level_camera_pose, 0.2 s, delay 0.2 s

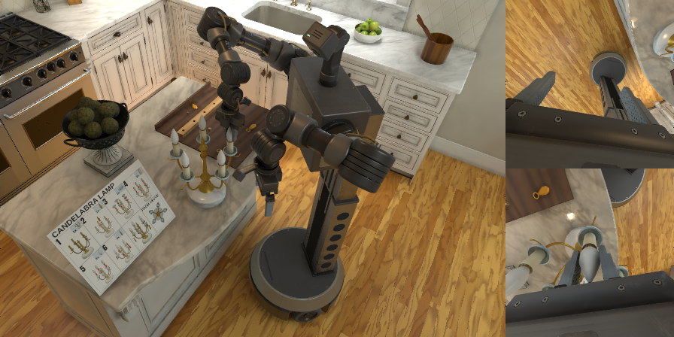R -52 1038 1160, 0 100 1, 82 1 -58, 30. L 66 900 737, 0 100 0, -21 0 98, 110. Base. Camera 1341, 3 73 69, 100 -4 0
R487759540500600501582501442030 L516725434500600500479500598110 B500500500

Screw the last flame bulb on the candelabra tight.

R487759540500600501574500433041
